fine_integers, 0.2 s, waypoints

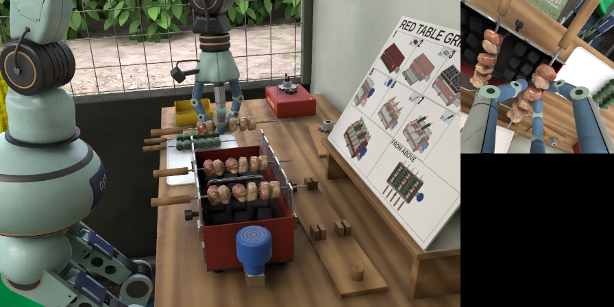R 352 -172 184, -1 -3 -100, 0 100 -3, 32, tips 0 -27 147, 19 12 146, -18 12 146. Base. Camera 279 -1024 507, 10 90 -42, 99 -13 -5
35159,-17201,18387,-61,-31331,522,3198,0,-2740,14693,1896,1250,14612,-1843,1175,14610,0,0,0

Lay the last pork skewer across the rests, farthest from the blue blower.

35140,-17173,18403,-68,-31331,531,1746,0,-2187,14518,1896,950,14512,-1623,707,14477,-1,0,0
